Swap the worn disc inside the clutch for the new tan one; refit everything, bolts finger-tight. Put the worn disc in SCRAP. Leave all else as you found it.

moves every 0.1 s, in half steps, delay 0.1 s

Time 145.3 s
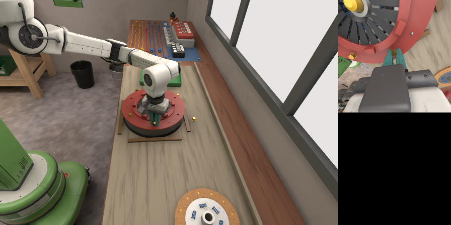C542 R493646393500600500599500487013e443597458

R500500500500396500510
R500500500500434500500
R500500500499474498500
hold
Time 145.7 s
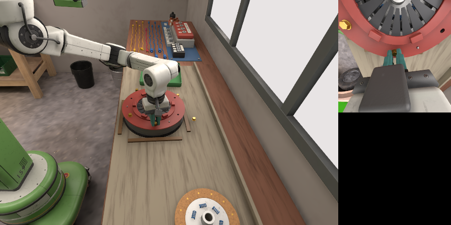C542 R493646393500600500593500536020e441601456

R499500498500500500500
R499498498
R500498500500508500500
R500500500500542500500e506480510
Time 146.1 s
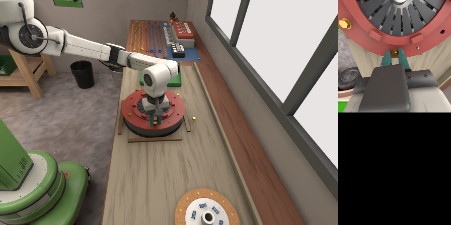C542 R493646393500600500595500531023e441601456

R500500500500580500500
R498500501500602500500e514458517
R497498500500606500500
R500498500500606500500e514458514
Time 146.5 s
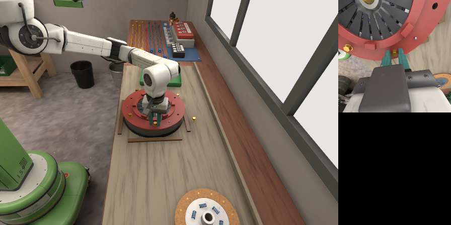C542 R492646393500600500595500470023e444593460

R500500500500606500500
R500500500500606500500
R500500500500604500500e512462508
R500500500500604500500
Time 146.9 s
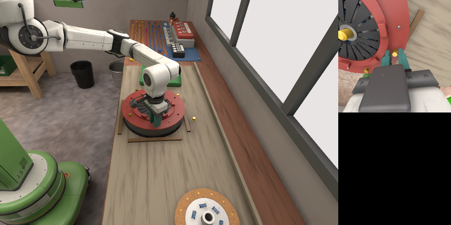C542 R493646393500600500549500413023e446586462

R500498500500606500500
R499498498500606500500e511468504
R500498500500606500500
R500500500500606500500
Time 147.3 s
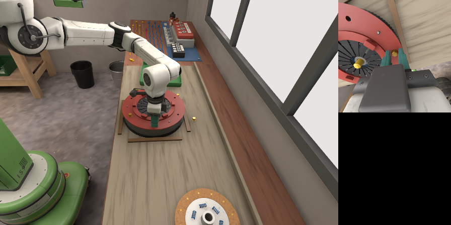C542 R493646393500600500466500406023e449579463

R500500500500606500500e510468502
R500500500500606500500
R500500500500604500500
R500500500500604500500e510472499
